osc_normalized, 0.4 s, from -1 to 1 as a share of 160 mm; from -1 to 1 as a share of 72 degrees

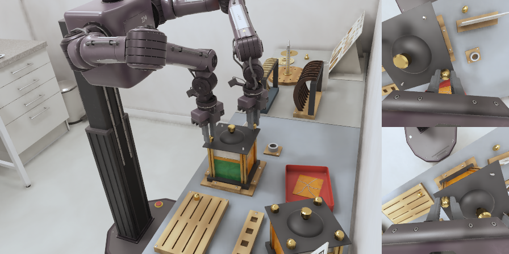R 387 -59 202, 0 0 -100, 42 91 0, 21. L 509 59 201, 0 0 -100, 42 91 0, 21. Base. Camera 805 -986 882, -40 75 -53, 91 40 -11

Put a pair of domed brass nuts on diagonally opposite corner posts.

[-0.001, 0.000, -0.067, 0.000, 0.000, 0.000, 1.00, -0.001, -0.006, -0.064, 0.000, 0.000, 0.000, 1.00, 0.000, 0.000, 0.000]
